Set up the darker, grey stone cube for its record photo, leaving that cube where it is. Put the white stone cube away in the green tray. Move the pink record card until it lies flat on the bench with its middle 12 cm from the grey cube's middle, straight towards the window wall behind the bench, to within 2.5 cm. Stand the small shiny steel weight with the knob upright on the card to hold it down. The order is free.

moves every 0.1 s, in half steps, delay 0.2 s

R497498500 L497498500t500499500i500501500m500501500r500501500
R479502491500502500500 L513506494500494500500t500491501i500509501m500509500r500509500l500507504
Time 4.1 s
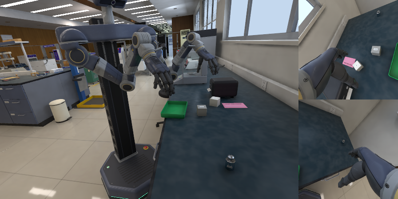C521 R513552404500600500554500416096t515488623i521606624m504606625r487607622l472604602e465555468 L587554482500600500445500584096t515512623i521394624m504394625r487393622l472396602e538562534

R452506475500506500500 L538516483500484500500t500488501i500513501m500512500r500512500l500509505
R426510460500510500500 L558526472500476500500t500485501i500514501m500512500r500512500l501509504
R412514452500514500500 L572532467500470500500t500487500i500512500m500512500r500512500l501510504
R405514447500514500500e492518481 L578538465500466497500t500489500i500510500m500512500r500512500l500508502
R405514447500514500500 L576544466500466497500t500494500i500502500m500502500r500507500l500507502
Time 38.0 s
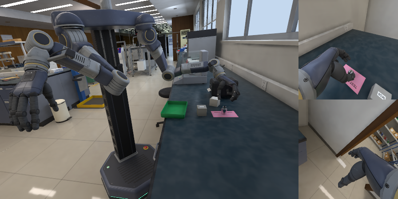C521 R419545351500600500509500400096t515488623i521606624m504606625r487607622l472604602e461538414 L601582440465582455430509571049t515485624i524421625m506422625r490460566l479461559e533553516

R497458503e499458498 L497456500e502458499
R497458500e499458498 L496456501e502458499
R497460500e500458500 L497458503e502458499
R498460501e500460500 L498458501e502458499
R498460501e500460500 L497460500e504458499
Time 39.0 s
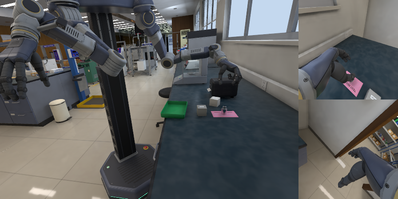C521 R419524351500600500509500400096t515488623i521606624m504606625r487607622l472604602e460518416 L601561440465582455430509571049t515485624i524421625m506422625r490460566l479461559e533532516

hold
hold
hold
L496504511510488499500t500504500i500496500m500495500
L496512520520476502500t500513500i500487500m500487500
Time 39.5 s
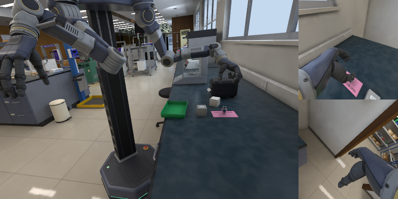C521 R419524351500600500509500400096t515488623i521606624m504606625r487607622l472604602e460517416 L601561440465582455430509571049t515485624i524421625m506422625r490460566l479461559e533531516

L495514522524470503500t500517500i500484500m500483500
L497512521525470502500i500487500
L497514521524470500500i500494500
L497516521523470502500t500502500
L497514521523472502500
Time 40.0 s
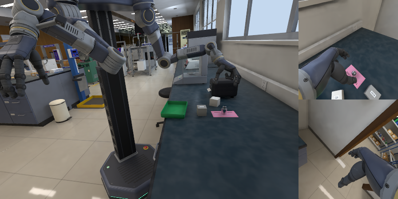C521 R419524351500600500509500400096t515488623i521606624m504606625r487607622l472604602e460517416 L601565445473590464415496553082t515502624i524404625m506404625r490460566l479461559e526535516

L497514521525472502500
L497516521525470502500
L496516520525470502500
L496516520524470500500
L498514523523470502500
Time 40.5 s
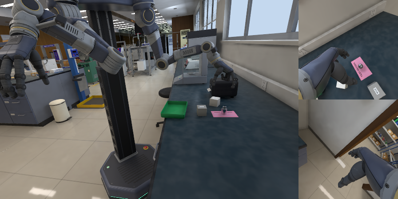C521 R419524351500600500509500400096t515488623i521606624m504606625r487607622l472604602e460517416 L601570452480596478404485524084t515503624i524404625m506404625r490460566l479461559e524536513

L498516523524472503500
L500516521525472502500
L498516520524470500500e528490492
L498516520523470502500
L500516521524470503500
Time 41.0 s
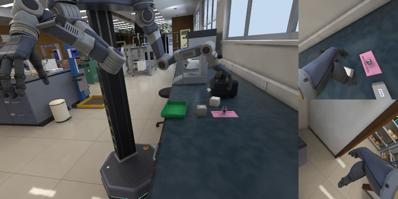C521 R419524351500600500509500400096t515488623i521606624m504606625r487607622l472604602e460517416 L601574458482598495402481493084t515503624i524404625m506404625r490460566l479461559e528535511

L498516523524470503500
L500516521524472500500
L498518520525472502500
L498516520524470503500
L500516521523470502500
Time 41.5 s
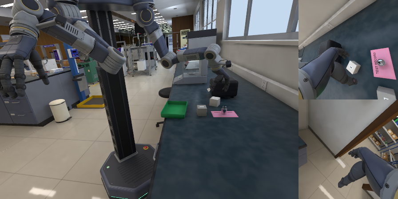C521 R419524351500600500509500400096t515488623i521606624m504606625r487607622l472604602e460517416 L601580464479597512409485462084t515503624i524404625m506404625r490460566l479461559e536532506

L500518521523470502500
L500518521524472503500
L498516523524472503500
L500514521523472502500
L499508511513484500500
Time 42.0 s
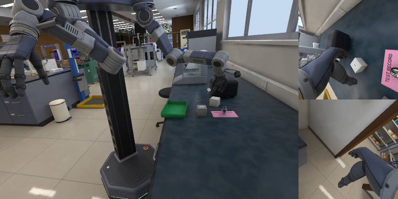C521 R419524351500600500509500400096t515488623i521606624m504606625r487607622l472604602e460517416 L601585470471592526424494435084t515503624i524404625m506404625r490460566l479461559e544527497

L498500504504496499500
hold
L497498503500500500500
hold
hold
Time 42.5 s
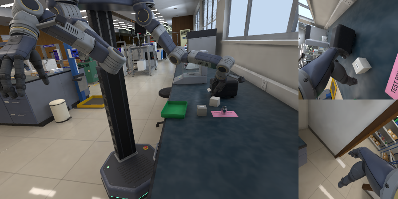C521 R419524351500600500509500400096t515488623i521606624m504606625r487607622l472604602e460517416 L601586472468590530431500428084t515503624i524404625m506404625r490460566l479461559e545526494

Le487508485
Le479514479
Le479514479
Le482510479
Le482508479
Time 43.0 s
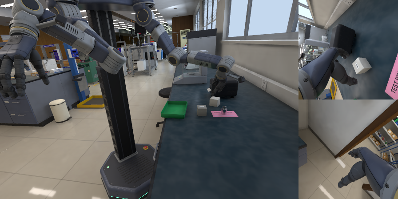C521 R419524351500600500509500400096t515488623i521606624m504606625r487607622l472604602e460517416 L601586473468590530431499428084t515503624i524404625m506404625r490460566l479461559e542528491

hold
hold
hold
L500524500t500491500i500509500m500509500
L500548500t500487500i500513500m500512500
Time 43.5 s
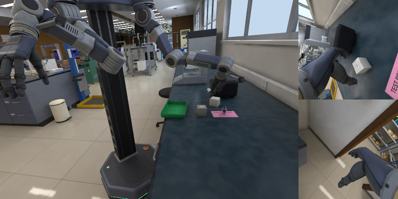C521 R419524351500600500509500400096t515488623i521606624m504606625r487607622l472604602e460517416 L601586472468590530431500428084t515503624i524404625m506404625r490460566l479461559e539529488

L500554500t500487500i500512500m500512500
L502550499499500498500t500488500i500512500m500512500
L499540498t500489500i500511500m500511500
L497526500t500493500i499504500m500503500r500500499
L498512501t501482497i499508499m500507498r500500497l500500498
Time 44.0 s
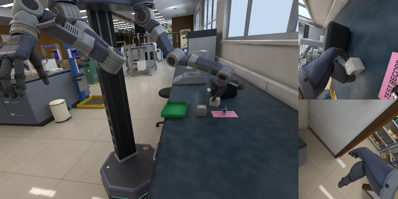C521 R419524351500600500509500400096t515488623i521606624m504606625r487607622l472604602e460517416 L602599472468590530431500428051t515486624i524421625m506420625r490460566l479461559e541527484

Lt503470492i499514497m499512496
Lt504467491i499516497m499514496r500500497l501500497
L498500501t504466490i498519496m499517495r500500497
Lt503468491m500517496r500500497l501500498
Lt503471492i499517497m500515496r500500497l500500498
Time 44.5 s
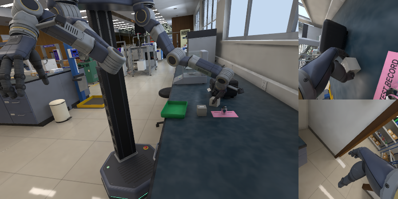C521 R419524351500600500509500400096t515488623i521606624m504606625r487607622l472604602e460517416 L602601472468590530431500428044t515482624i524423625m506423625r490460563l479461557e541527483

Lt503474494i499514498m500513497r500500497l500500498
Lt503478495i499512498m500511497l500500498
Lt502480496i499511498m500509498r500499497l500499498
Lt502483497i500510499l500499498
Lt502484497m500508498
Lr499499499l500499499
L497496500t503478496i499511498m499510498
L494472500t504467491i498517496m499515496r499498500
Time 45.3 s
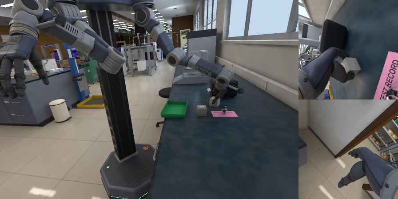C521 R419524351500600500509500400096t515488623i521606624m504606625r487607622l472604602e460517416 L602601472468590530431500428045t515483624i524423626m507423625r490459557l479459552e541527483

L486446499502504499500t504465490i498519496m499517495r500498500
L458442497502514499500t503463489i498520496m500518495r500499499
L424454491500524500500
L405474487500530500500
L400488485500532500500t502465490i499518496m499516495
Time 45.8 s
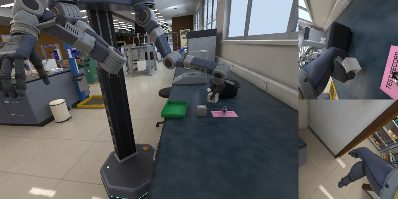C521 R419524351500600500509500400096t515488623i521606624m504606625r487607622l472604602e460517416 L593591471472590533424500435044t516483625i524424626m507424625r490457556l478459551e531534491

R497500500 L400496485500532500500t502468491i499517497m499515496
L400498485500532500500t501470492i499516497m499514496
L399500486501532502500t501471493i498515497m499513496
L399498486501532502500t501473493i498514497m499512496
L399498486500532500500
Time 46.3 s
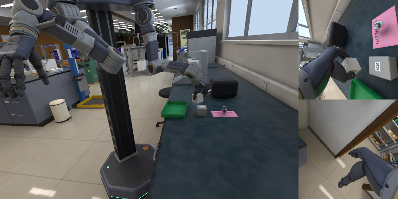C521 R419524351500600500509500400096t515488623i521606624m504606625r487607622l472604602e460517416 L567590467483590540408500461044t515483625i524424626m506424625r490457556l478459551e504541500

L400498488500532500500t501474494m500512497
L405500487500530500500t501473494
L410500487500528500500t501472493m500513496
L427498491500524500500
L449498496500518500500
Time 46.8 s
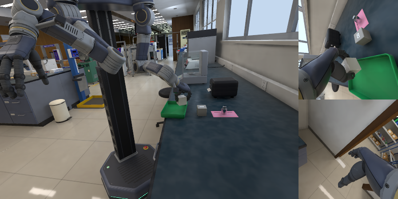C521 R419524351500600500509500400096t515488623i521606624m504606625r487607622l472604602e460517416 L541590463496590543401501489044t515483625i524424626m507424625r490457556l478459551e481539509

L475500498
L492500499
hold
hold
L500498503
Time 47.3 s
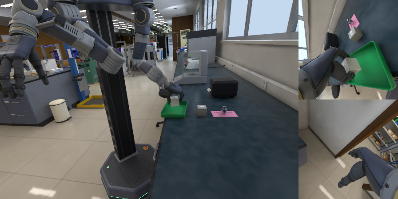C521 R419524351500600500509500400096t515488623i521606624m504606625r487607622l472604602e460517416 L534590462499590544400501497044t515483624i524424626m507424625r490457556l478459551e477537512

hold
L498512501
L498540501
L500550503
L501540502
L500524500
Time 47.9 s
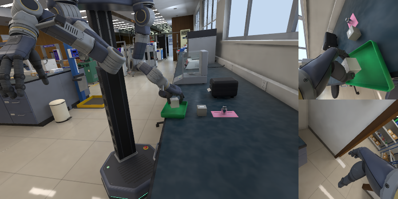C521 R419524351500600500509500400096t515488623i521606624m504606625r487607622l472604602e460517416 L534596462499590544400500497044t515483624i524424626m507424625r490457556l478459551e478537512

hold
hold
hold
L498502501t502478495i499511498m499510497
Lt501492499i500504499m500504499
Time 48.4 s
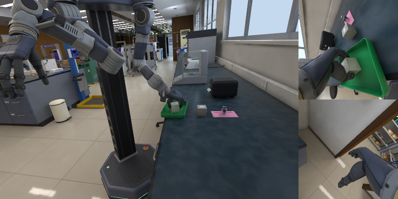C521 R419524351500600500509500400096t515488623i521606624m504606625r487607622l472604602e460517416 L534600462499590544400501497045t514483624i524424626m506423625r490457556l478459551e479538511

Lt500501500i500499500m500499500
Lt500502500i500498500m500498500
Lt500503500i500497500m500497500
Lt500504500i500496500m500496500
Lt501509500i500491500m500491500r500500503l500500503
Lt501507500i500493500m500494500r500501504l500501503
Lt501504500i500496500r500502507l501502506
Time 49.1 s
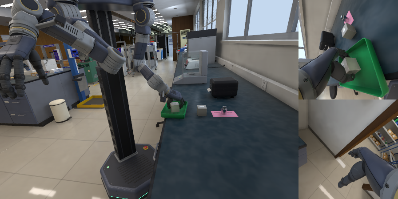C521 R419524351500600500509500400096t515488623i521606624m504606625r487607622l472604602e460517416 L534600462499590544400500497057t514489624i524417626m507417625r490457557l478459552e479538511

Lr500501504
Lr500499503l500500503
Lt500499500r500500502l500500502
Lr500500502
hold
Lr500501501l500500501
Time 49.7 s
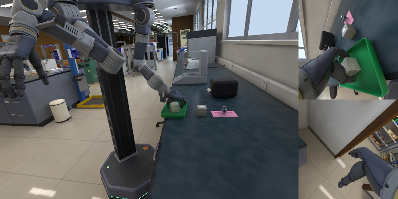C521 R419524351500600500509500400096t515488623i521606624m504606625r487607622l472604602e460517416 L534600462499590544400501497064t515493624i524413626m507414625r490459565l478461559e479538511

Lr500501501
hold
L500500503
hold
L501500502
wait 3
L500470503t500509500i500492500m500491500
L500438503t500512500i500488500m500488500e484496503
